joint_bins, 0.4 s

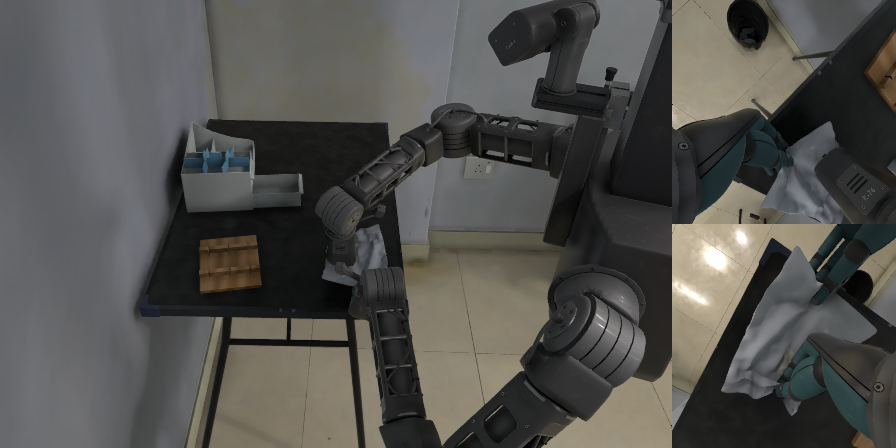R joints 82 22 -95 89 67 -102 -39, 526 -151 829, 25 -85 -47, -13 45 -88, 0, tips 13 41 125, 17 51 125, 7 45 62, -10 43 56. L joints 28 31 -49 122 45 -72 161, 451 -36 826, 27 -93 -26, -13 -30 95, 0, tips 18 -46 125, 22 -58 128, 5 -38 121, -13 -47 122. Torso joints 236. Base. Camera 175 897 1737, 27 -74 -61, -94 -35 2

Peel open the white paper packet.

139 111 103 120 126 118 138 1 128 128 128 128 128 128 128 128 128 128 128 128 128 128 128 128 128 128 128 0 128 128 128 128 128 128 128 128 128 128 128 128 128 128 128 128
